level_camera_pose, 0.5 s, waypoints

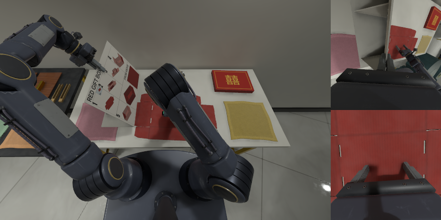R 46 757 403, 0 92 38, 100 0 0, 100. L -318 455 496, 49 87 0, 87 -49 1, 3. Base. Head 0 60. Camera 775, 0 87 50, 100 0 0
R512689351500592538600500500100 L421614374549587500587451501003 B500500500 E500500

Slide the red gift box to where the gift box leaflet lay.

R512690350500593538600500500100 L422614377550587505586450509003
